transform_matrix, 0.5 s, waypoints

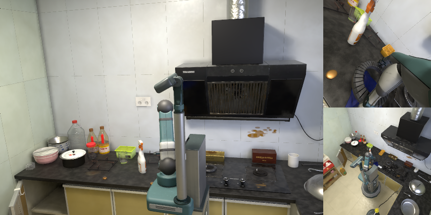R 204 -395 135, 0 0 -100, 31 -95 0, 96, tips 16 -22 118, 21 106 124, 4 106 126. Base. Camera -377 1411 1041, 30 -92 -23, -95 -30 -5
matrix: 0.952 0.306 0.002 0.204 0.306 -0.952 -0.002 -0.395 0.002 0.002 -1.000 0.135; gripper: 0.096; thumb: 0.016 -0.022 0.118; index: 0.021 0.106 0.124; middle: 0.004 0.106 0.126
base: 0.000 0.000 0.000

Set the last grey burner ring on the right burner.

thumb: 0.012 -0.004 0.122; index: 0.020 0.075 0.129; middle: 0.005 0.089 0.127
base: -0.008 0.000 -0.015
